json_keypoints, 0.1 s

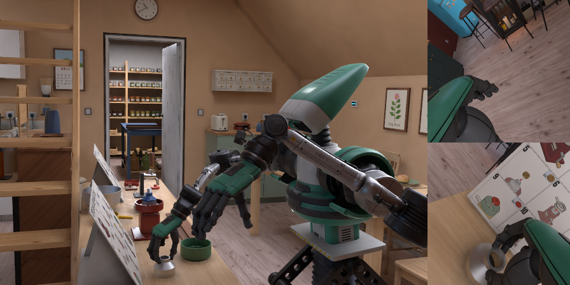R 523 -123 55, 1 0 -100, 94 33 1, 32, tips 15 25 124, 23 72 125, 6 71 125, -10 40 64, -21 39 57. L 490 392 329, 0 0 -100, -98 -20 0, 96, tips 15 12 123, 21 -106 124, 4 -106 125, -13 -107 122, -28 -104 102. Base. Camera 731 1149 598, -27 -95 -12, -96 27 2
{"right": {"points": [521.4, -122.9, 175.1, 498.4, -131.4, 54.8, 547.4, -114.2, 55.5], "thumb": [15.2, 24.6, 123.9], "index": [23.3, 71.6, 125.3], "middle": [6.1, 71.5, 124.6], "ring": [-9.8, 40.2, 63.7], "little": [-21.2, 39.2, 57.2]}, "left": {"points": [490.0, 391.5, 448.7, 432.9, 380.2, 328.8, 546.5, 403.8, 328.6], "thumb": [15.1, 12.0, 123.1], "index": [21.1, -105.7, 124.2], "middle": [4.0, -106.2, 125.3], "ring": [-12.5, -106.9, 121.5], "little": [-28.1, -104.4, 102.2]}, "base": [0.0, 0.0, 0.000]}

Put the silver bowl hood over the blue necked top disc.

{"right": {"points": [521.6, -122.8, 176.0, 505.9, -128.8, 55.8, 540.1, -116.7, 56.2], "thumb": [16.1, 35.2, 121.3], "index": [22.6, 64.8, 123.5], "middle": [6.1, 64.8, 123.3], "ring": [-9.8, 40.3, 60.7], "little": [-20.4, 40.2, 54.9]}, "left": {"points": [489.8, 391.3, 448.9, 432.7, 380.1, 329.0, 546.3, 403.7, 328.8]}, "base": [0.0, -0.1, 0.000]}
